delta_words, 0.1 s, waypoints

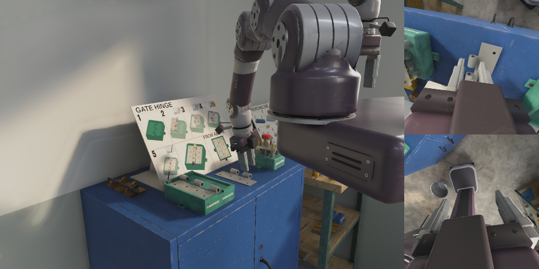R 404 74 802, 0 100 1, 93 0 38, 94. L 152 362 985, 18 97 18, -66 25 -70, 30. Base. Camera 418, 0 25 97, 100 2 0

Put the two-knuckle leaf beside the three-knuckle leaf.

R left 1 cw 1 L left 2 down 21 away 5 tipaway 0 B500500500
